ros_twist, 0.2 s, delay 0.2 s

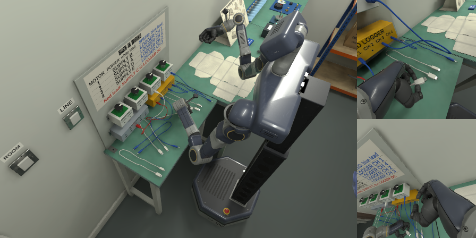R 489 -324 372, 11 87 -48, 93 -26 -26, 6, tips 17 32 106, 18 63 108, 6 43 74, -10 40 66, -21 39 60. L 419 -78 41, -38 -28 -88, -78 61 14, 5, tips 18 -32 107, 18 -60 107, 7 -44 63, -10 -41 57, -22 -41 51. Base. Camera 37 769 1216, 28 -52 -81, -86 -51 2

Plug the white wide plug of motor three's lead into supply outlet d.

right_twist: {linear: {x: -0.002, y: 0.000, z: 0.001}, angular: {x: 0.00, y: 0.00, z: 0.00}}
right_gripper: {position: 0.007}
right_thumb: {thumb_x: 0.000, thumb_y: 0.000, thumb_z: 0.000}
right_index: {index_x: 0.000, index_y: 0.000, index_z: 0.000}
right_middle: {middle_x: 0.000, middle_y: 0.000, middle_z: 0.000}
right_ring: {ring_x: 0.000, ring_y: 0.000, ring_z: 0.000}
right_little: {little_x: 0.000, little_y: 0.000, little_z: 0.000}
left_twist: {linear: {x: 0.029, y: 0.119, z: 0.063}, angular: {x: 0.16, y: -0.13, z: 1.14}}
left_gripper: {position: 0.000}
left_thumb: {thumb_x: 0.000, thumb_y: -0.020, thumb_z: -0.010}
left_index: {index_x: 0.001, index_y: 0.015, index_z: -0.010}
left_middle: {middle_x: 0.000, middle_y: 0.000, middle_z: 0.000}
left_ring: {ring_x: 0.000, ring_y: 0.000, ring_z: 0.000}
left_little: {little_x: 0.000, little_y: 0.000, little_z: 0.000}
cmd_vel: {linear: {x: 0.000, y: 0.000}, angular: {z: 0.00}}
